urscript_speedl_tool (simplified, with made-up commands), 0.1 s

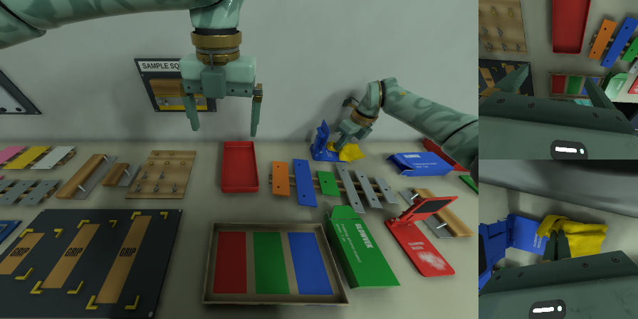R 378 392 462, -7 99 10, 91 2 42, 3. L -31 181 277, 0 100 0, 99 0 -16, 110. Base. Camera 1238, 0 71 71, 100 0 0

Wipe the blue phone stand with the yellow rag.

right: speedl(in_tool([0.015, -0.081, 0.003, 0.00, 0.00, 0.00]), a=5)
right: rq_move(242)
left: speedl(in_tool([0.000, 0.000, 0.000, 0.00, 0.00, 0.00]), a=5)
left: rq_move(0)
set_base([0.000, 0.000, 0.00])
